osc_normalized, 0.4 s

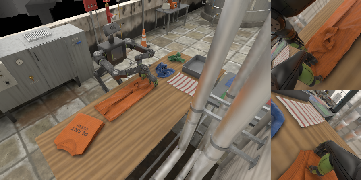R 592 70 29, 0 -1 -100, 96 29 -1, 45, tips 15 17 125, 21 77 126, 4 77 126, -13 77 121, -28 79 110. L 415 69 31, 0 -1 -100, -95 31 0, 44, tips 15 -17 124, 21 -76 126, 4 -77 126, -13 -77 122, -28 -79 110. Base. Camera 1358 -919 1113, -53 50 -68, 71 71 -4

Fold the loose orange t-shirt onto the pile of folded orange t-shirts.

[0.003, -0.001, -0.069, 0.000, 0.000, 0.000, 0.05, 0.000, 0.000, 0.000, 0.000, 0.000, 0.000, 0.000, 0.000, 0.000, 0.000, 0.000, 0.000, 0.000, 0.000, 0.000, -0.001, -0.002, -0.071, -0.001, 0.002, 0.014, 0.08, 0.000, 0.000, 0.000, 0.000, 0.000, 0.000, 0.000, 0.000, 0.000, 0.000, 0.000, 0.000, 0.000, 0.000, 0.000, 0.000, 0.000, 0.000]
